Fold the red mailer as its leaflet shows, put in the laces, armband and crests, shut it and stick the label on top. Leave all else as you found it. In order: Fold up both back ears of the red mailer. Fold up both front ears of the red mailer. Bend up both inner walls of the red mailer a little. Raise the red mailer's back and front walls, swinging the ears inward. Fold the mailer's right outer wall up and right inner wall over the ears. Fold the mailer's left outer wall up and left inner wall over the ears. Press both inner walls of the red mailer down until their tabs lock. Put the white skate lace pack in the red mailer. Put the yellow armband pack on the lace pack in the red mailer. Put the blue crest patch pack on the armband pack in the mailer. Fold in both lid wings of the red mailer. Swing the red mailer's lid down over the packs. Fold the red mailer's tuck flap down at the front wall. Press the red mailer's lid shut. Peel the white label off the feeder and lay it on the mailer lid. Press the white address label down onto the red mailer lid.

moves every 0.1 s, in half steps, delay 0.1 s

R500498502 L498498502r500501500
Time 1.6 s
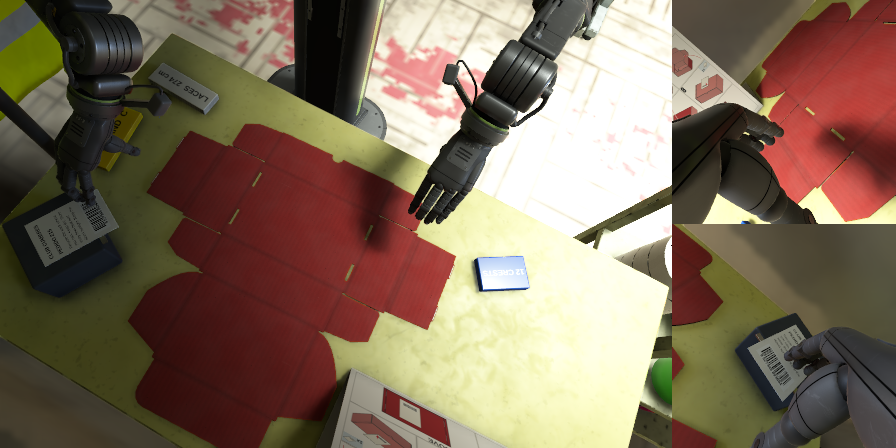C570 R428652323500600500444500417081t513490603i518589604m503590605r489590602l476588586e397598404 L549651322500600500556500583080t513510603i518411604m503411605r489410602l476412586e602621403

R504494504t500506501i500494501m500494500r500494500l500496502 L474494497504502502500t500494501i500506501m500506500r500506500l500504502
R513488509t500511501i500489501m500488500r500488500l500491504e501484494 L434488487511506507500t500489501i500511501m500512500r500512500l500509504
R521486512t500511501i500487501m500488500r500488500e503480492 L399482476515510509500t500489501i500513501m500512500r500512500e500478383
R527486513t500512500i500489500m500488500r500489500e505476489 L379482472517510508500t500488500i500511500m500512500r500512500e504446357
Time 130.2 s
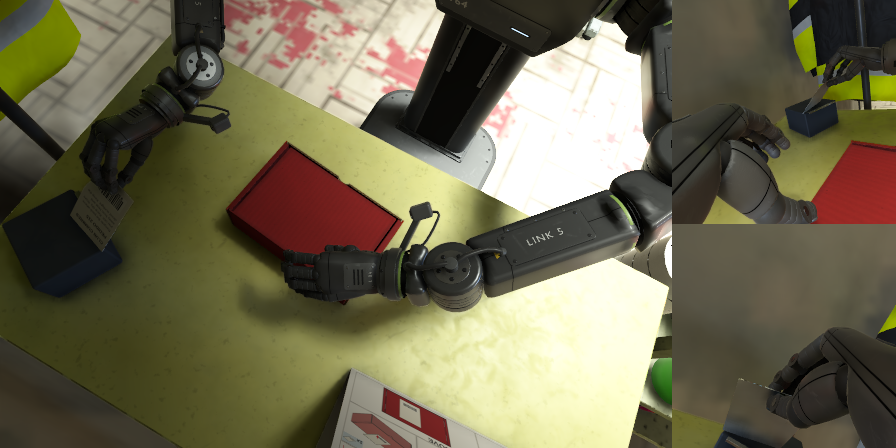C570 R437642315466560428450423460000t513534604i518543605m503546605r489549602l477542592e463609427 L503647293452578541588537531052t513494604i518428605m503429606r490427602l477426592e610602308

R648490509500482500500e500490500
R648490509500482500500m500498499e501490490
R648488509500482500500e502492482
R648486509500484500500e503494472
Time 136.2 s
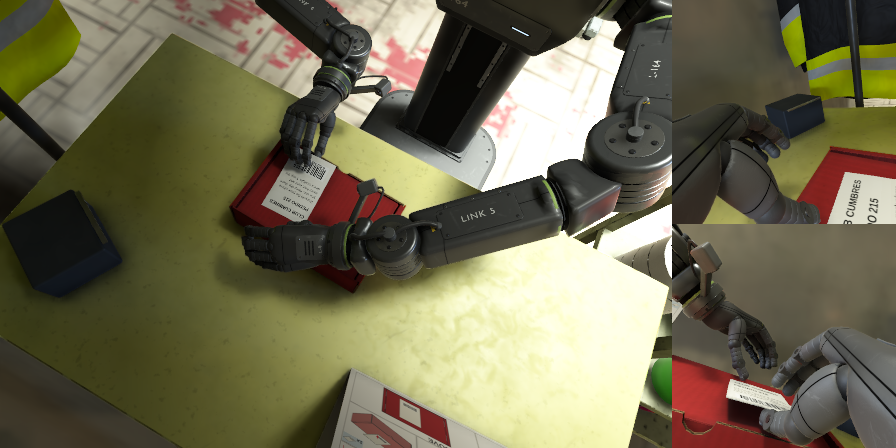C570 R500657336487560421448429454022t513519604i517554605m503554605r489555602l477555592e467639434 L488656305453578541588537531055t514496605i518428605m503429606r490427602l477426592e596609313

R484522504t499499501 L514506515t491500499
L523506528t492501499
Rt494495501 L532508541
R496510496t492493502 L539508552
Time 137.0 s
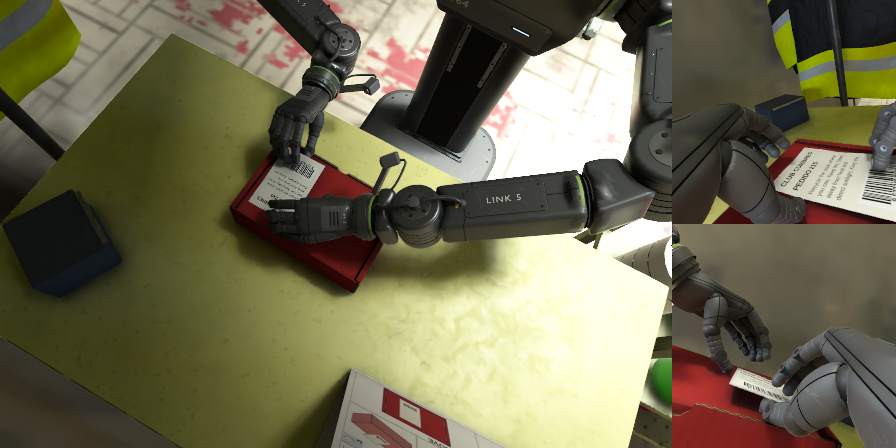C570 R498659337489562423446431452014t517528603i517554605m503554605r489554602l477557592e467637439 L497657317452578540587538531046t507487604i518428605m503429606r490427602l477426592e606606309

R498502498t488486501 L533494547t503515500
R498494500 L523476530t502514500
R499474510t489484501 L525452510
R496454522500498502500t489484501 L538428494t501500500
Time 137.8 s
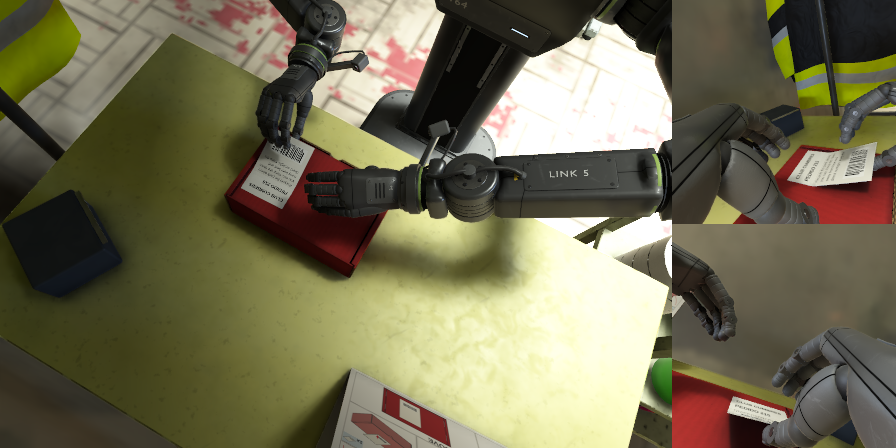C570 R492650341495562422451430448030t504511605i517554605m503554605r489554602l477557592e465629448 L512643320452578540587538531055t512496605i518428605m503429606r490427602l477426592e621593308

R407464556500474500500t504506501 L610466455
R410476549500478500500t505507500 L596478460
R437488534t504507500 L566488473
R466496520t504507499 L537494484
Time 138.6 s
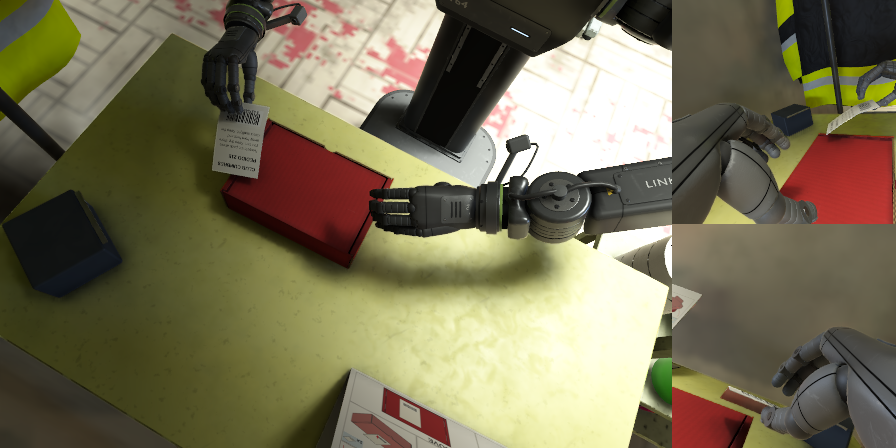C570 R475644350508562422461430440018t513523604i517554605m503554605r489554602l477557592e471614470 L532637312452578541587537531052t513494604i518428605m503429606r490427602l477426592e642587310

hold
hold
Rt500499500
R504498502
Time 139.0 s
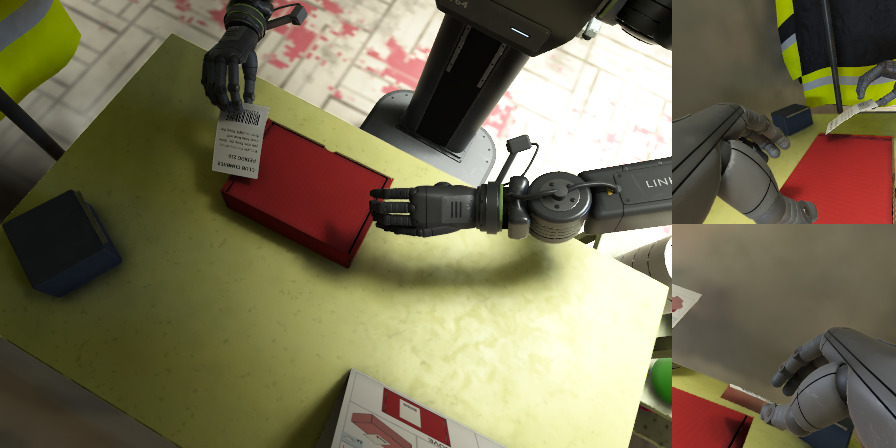C570 R475644350508562422461430440017t513525605i517554605m503554605r489554602l477557592e471614470 L532637312452578541588537531052t513494604i518428605m503429606r490427602l477426592e642587310

hold
Rt500499499
hold
Rt499499499
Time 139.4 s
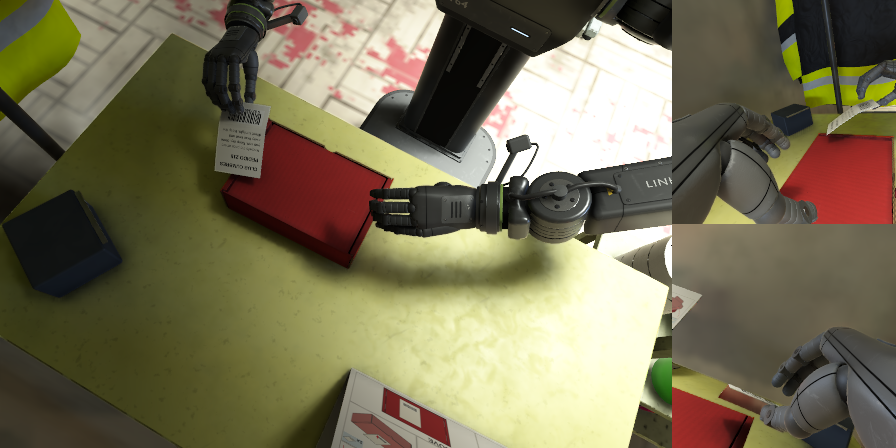C570 R475643350508562422461430440018t513524604i517554605m503554605r489554602l477557592e471613470 L532637312452578541588537531052t513494604i518428605m503429606r490427602l477426592e642587310

Rt499499500
hold
hold
hold
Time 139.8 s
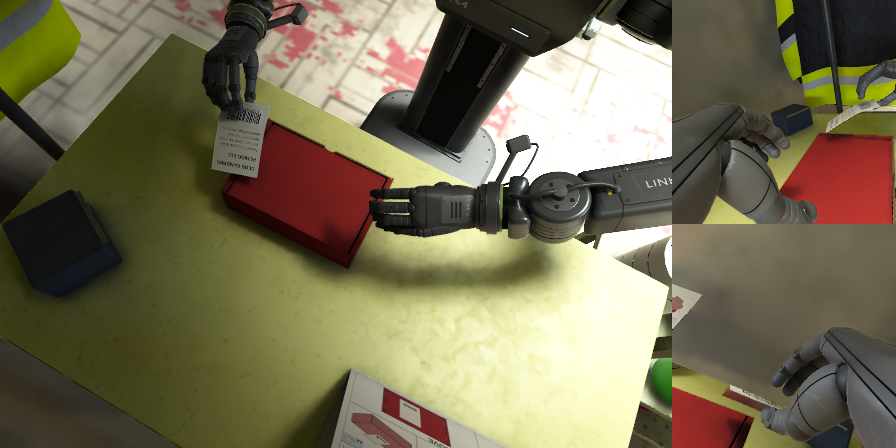C570 R475644350508562422461430440019t513522604i517554605m503554605r489554602l477557592e471613470 L532637312452578541588537531052t513494604i518428605m503429606r490427602l477426592e642587310

hold
Rt500500501
hold
hold
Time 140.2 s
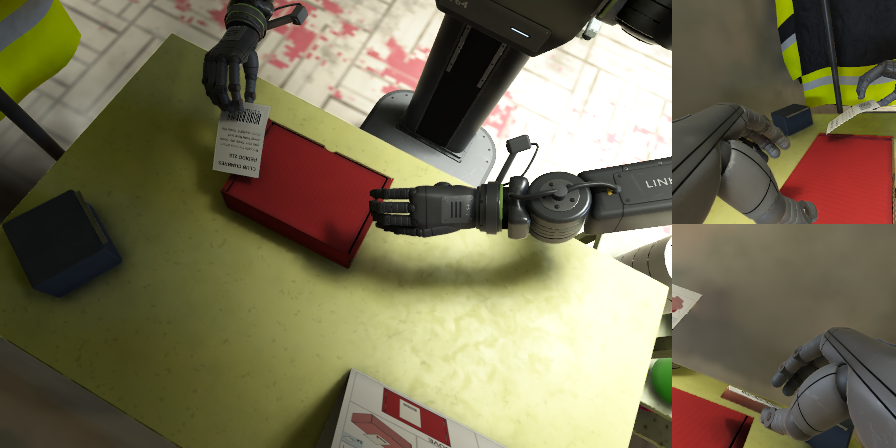C570 R475644350508562422461430440019t512522605i517554605m503554605r489554602l477557592e471613470 L532637312452578541588537531052t513494604i518428605m503429606r490427602l477426592e642587310

hold
hold
hold
hold
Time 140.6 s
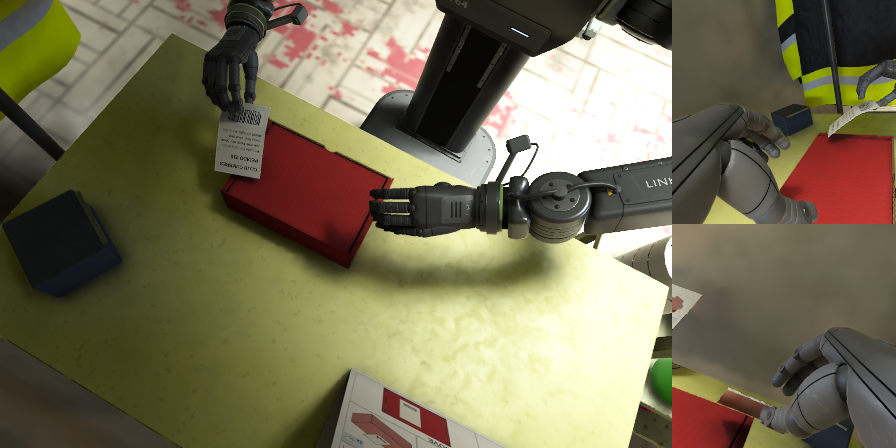C570 R475644350508562422461430440019t512522605i517554605m503554605r489554602l477557592e471613470 L532637312452578541588537531052t513494604i518428605m503429606r490427602l477426592e642587310

hold
Rt500500499
R502500502 L502500502
Re498494496 Le499506494
R502502502e497488492 Le499504492
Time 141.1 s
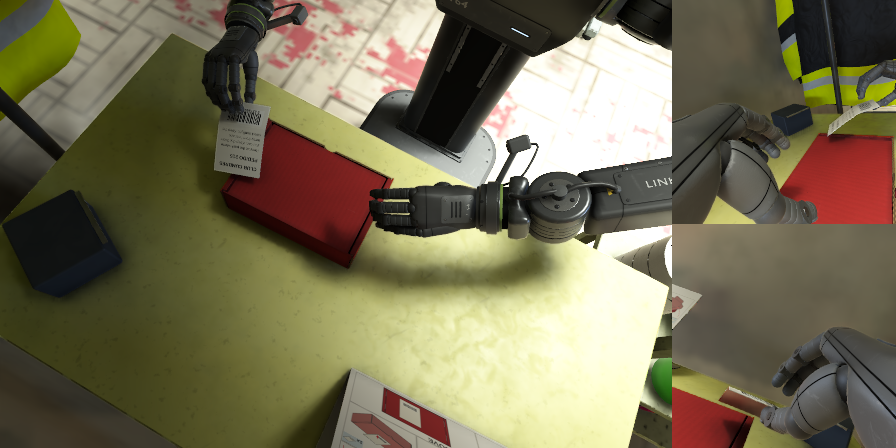C570 R475644350508562422461430440019t513523604i517554605m503554605r489554602l477557592e471613470 L532637312452578541588537531052t513494604i518428605m503429606r490427602l477426592e642587310

Re495480490 Le499500490
Re495476488 Le497498488
R502500500e495470486 Le497496488
Re494468484 L502500500e497494488
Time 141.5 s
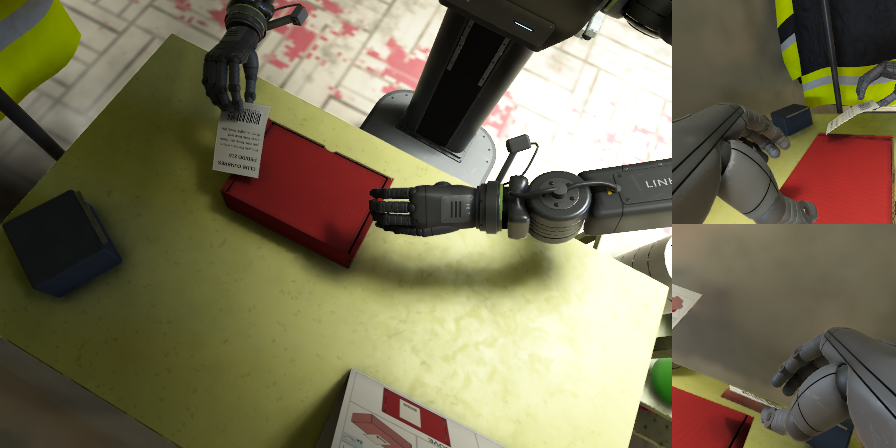C570 R475644350508562422461430440019t513522604i517554605m503554605r489554602l477557592e470611469 L532637312453578541588537531052t513494604i518428605m503429606r490427602l477426592e642587309

Re494466482 Le495494488
R502500502e494466484 Le495494490
Re494468484 Le495494492
R502498502t500501501e495472486 Le495494494
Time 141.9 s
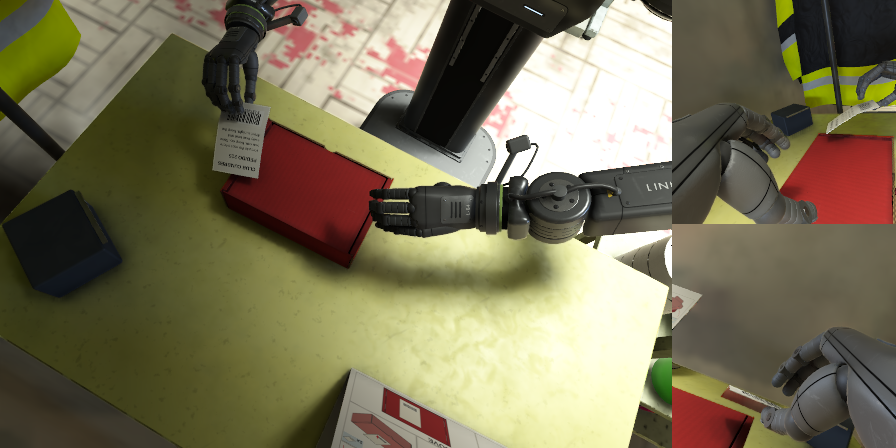C570 R475644350508562422461430441019t513522604i517554605m503554605r489554602l477557592e469605466 L532637312452578541588537531052t513494604i518428605m503429606r490427602l477426592e642586307

Re497478488 L502498502e498494496
Re497482490 Le498496496
L502496502
hold
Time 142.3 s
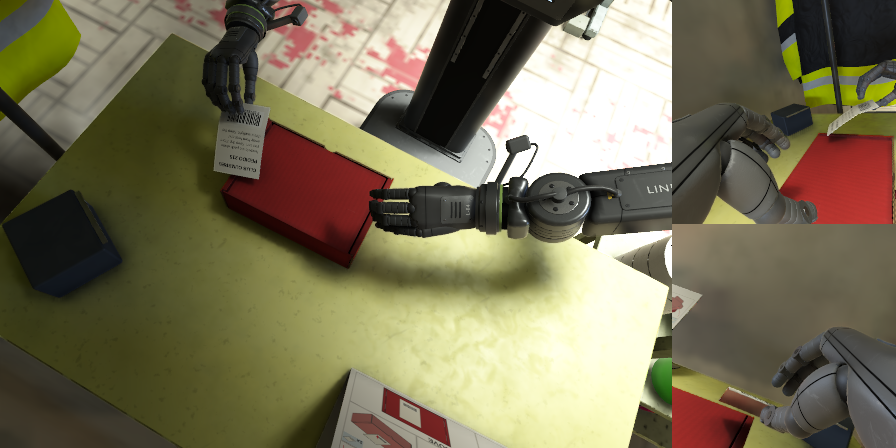C570 R475644350508562422461430440019t513523605i517554605m503554605r489554602l477557592e469601464 L532637312452578541588537531052t513494604i518428605m503429606r490427602l477426592e642585306

L502498502
hold
hold
Rt500500499
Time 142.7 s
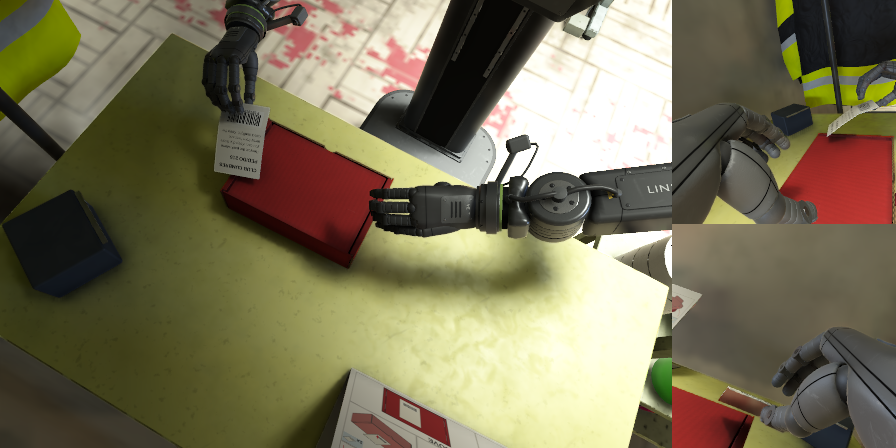C570 R475644350508562422461430440018t513523605i517554605m503554605r489554602l477557592e469600464 L532637312452578541588537531052t513494604i518428605m503429606r490427602l477426592e642584306

Rt500499499
R512498497500502502500 L494500501498500500500
R535498484500508504500 L472508499494500499500
R557498472502514504500 L450514499492500497500
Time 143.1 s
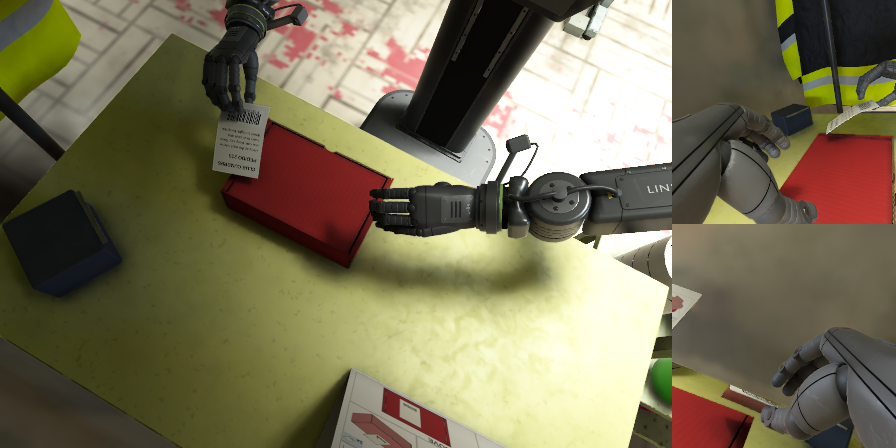C570 R476644350508562422461430440019t513523604i517554605m503554605r489554602l477557592e469600464 L532637312452578540588537531052t513494604i518428605m503429606r490427602l477426592e641584306

R571500465503518506500 L436518498489502495500
R577502462505520506500e487548431 L432520499487502493500
R579504462505520508500e490554419 L430522499485500493500
R579502462505520508500e493556410 L430520499485500493500
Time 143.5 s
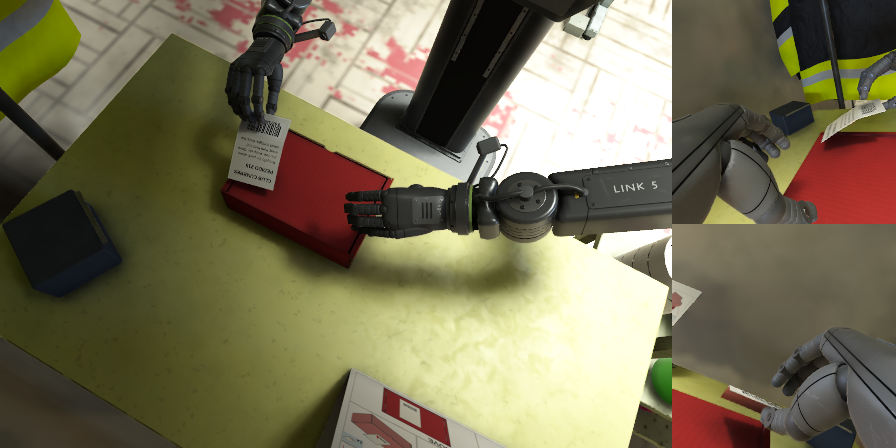C570 R485644345499563422457429444019t512522604i517554605m503554605r489554602l477557592e467606457 L522640311455581537589537528052t513494604i518428605m503429606r490427602l477426592e631584305

R581502462505520508500e500562401 L430520499485500495500
R571504467505518506500t500500501 L430520499485500495500
R548512477 L432520499485500495500
R527520491 L430520505487500495500
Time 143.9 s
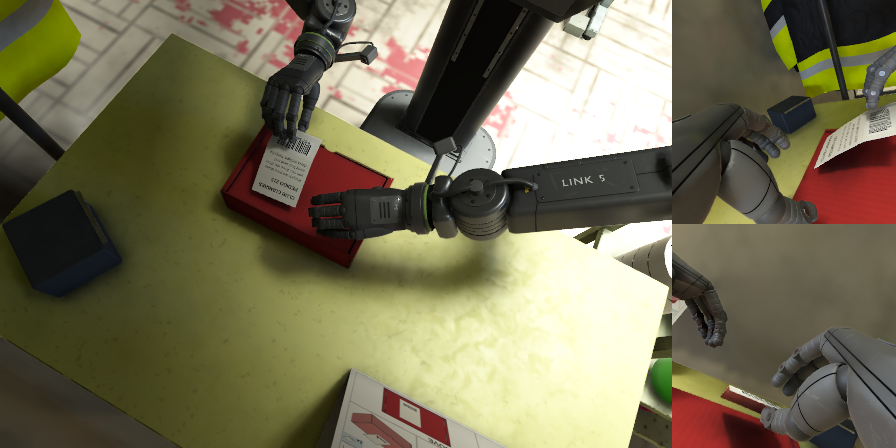C570 R497644339488564424454429447019t512522604i517554605m503554605r489554602l477557592e467616442 L510644311458586531590535525052t513494604i518428605m503429606r490427602l477426592e617583306

R512526503 L429520517
R507530507t501501500 L427520530
R505532508 L425522538
R505536508 L429524537498500500500
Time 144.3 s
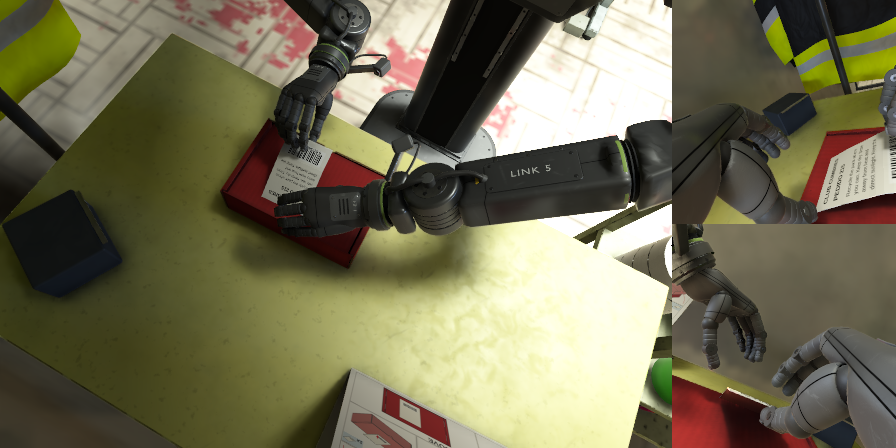C570 R500648338486565425453429448019t513522605i517554605m503554605r489554602l477557592e468620438 L498648312460588526591534522052t513494604i518428605m503429606r490427602l477426592e604584310

R505538506 L441528532
R505536506 L458528524
R504524504t500500499 L477518514
L491508507
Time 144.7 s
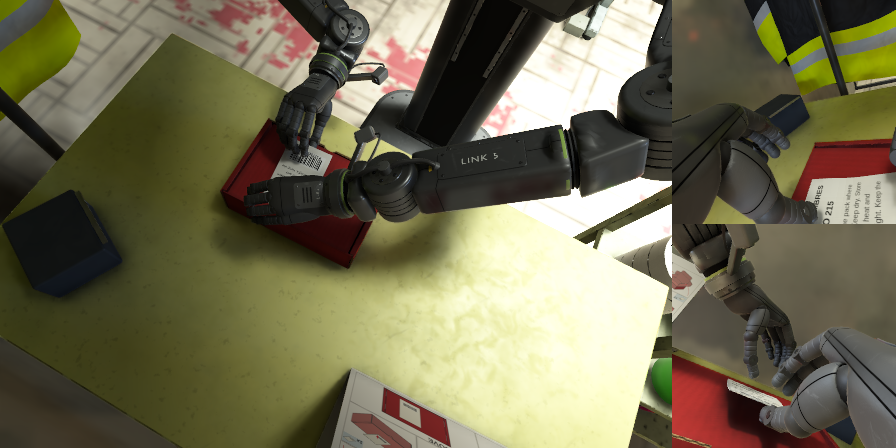C570 R500655339486565425453429448019t513523605i517554605m503554605r489554602l477557592e469623438 L488652317461588526591534522052t513494604i518428605m503429606r490427602l477426592e593589314

hold
Rt499499500
hold
hold
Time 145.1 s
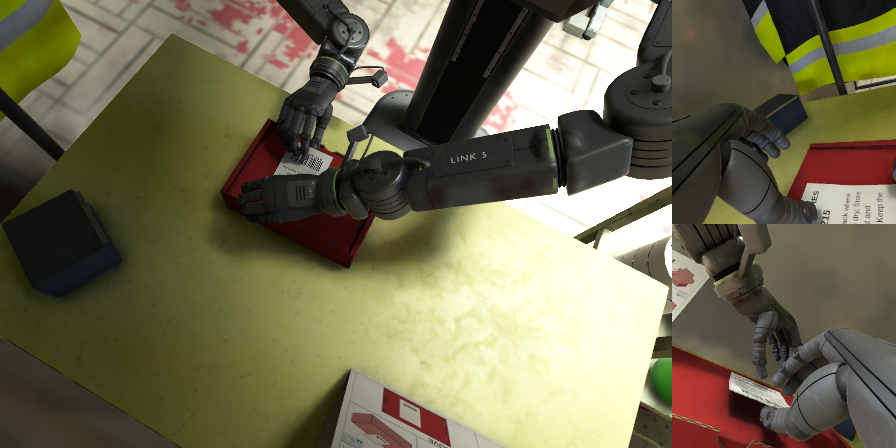C570 R501656339486565425453429448019t513523604i517554605m503554605r489554602l477557592e470624438 L486654318461588526591534522052t513494604i518428605m503429606r490427602l477426592e591590315

L502508502
L502520504
L502526504
L502524504
